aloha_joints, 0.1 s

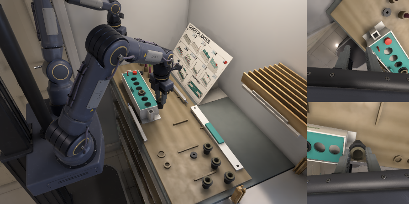R joints -31 37 -10 94 -15 59 17, 462 -56 155, 0 -1 -100, 25 -97 1, 31. L joints 15 7 0 104 -21 66 37, 382 362 213, -1 0 -100, 69 -72 0, 32. Torso joints 582. Base. Camera 144 -745 854, 28 67 -69, 93 -38 0
[0.256, 0.118, -0.008, 1.807, -0.371, 1.153, 0.644, 0.29, -0.544, 0.648, -0.172, 1.638, -0.262, 1.023, 0.299, 0.28, 0.582, 0.000, 0.000, 0.000]

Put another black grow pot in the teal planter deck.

[0.257, 0.118, -0.008, 1.806, -0.370, 1.153, 0.643, 0.29, -0.637, 0.699, -0.147, 1.573, -0.241, 1.068, 0.396, 0.00, 0.582, 0.000, 0.000, 0.000]
